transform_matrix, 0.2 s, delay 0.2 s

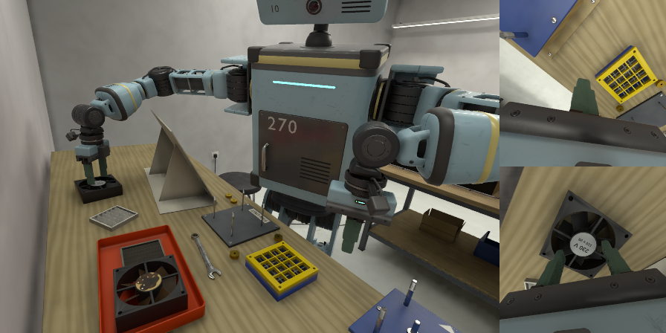R 346 -603 62, -1 1 -100, -88 -48 0, 62. L 314 211 132, 0 0 -100, 14 -99 0, 0. Base. Camera 785 236 432, -82 -46 -34, -51 86 8
right matrix: 0.478 -0.878 -0.006 0.346 -0.878 -0.478 0.005 -0.603 -0.008 0.003 -1.000 0.062; gripper: 0.062
left matrix: 0.990 0.142 0.001 0.314 0.142 -0.990 -0.003 0.211 0.001 0.003 -1.000 0.132; gripper: 0.000
base: 0.000 0.000 0.000

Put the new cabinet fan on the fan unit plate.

right matrix: 0.479 -0.878 -0.006 0.346 -0.878 -0.479 0.005 -0.606 -0.008 0.003 -1.000 0.046
